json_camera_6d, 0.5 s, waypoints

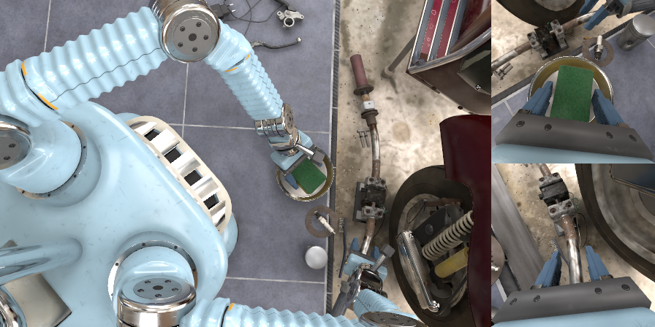R 321 230 1110, 25 -32 91, 92 38 -12, 47. L 153 23 1063, 41 52 75, -73 68 -8, 75. Camera 1101, 0 -11 -99
{"right": {"position": [0.321, 0.230, 1.110], "rotation": [0.308, -0.868, -0.390, 0.918, 0.378, -0.116], "gripper": 0.047}, "left": {"position": [0.153, 0.023, 1.063], "rotation": [0.554, 0.512, -0.656, -0.727, 0.682, -0.081], "gripper": 0.075}}

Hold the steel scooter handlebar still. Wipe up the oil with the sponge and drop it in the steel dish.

{"right": {"position": [0.316, 0.236, 1.091], "rotation": [0.308, -0.868, -0.390, 0.919, 0.378, -0.116], "gripper": 0.047}, "left": {"position": [0.146, 0.014, 1.050], "rotation": [0.553, 0.513, -0.657, -0.727, 0.682, -0.080], "gripper": 0.075}}
